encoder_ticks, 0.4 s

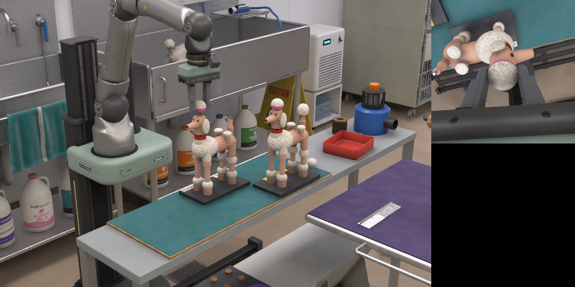R joints 1 14 -6 85 1 82 4, 524 -47 298, 0 0 -100, -18 -98 0, 36. Torso joints 484. Base. Camera 1759 -1241 867, -65 66 -37, 72 70 -1
2058,2202,1983,3012,2062,2981,2089,36,484,0,0,2048

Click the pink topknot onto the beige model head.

2058,2203,1983,3029,2062,2964,2088,25,484,0,0,2048
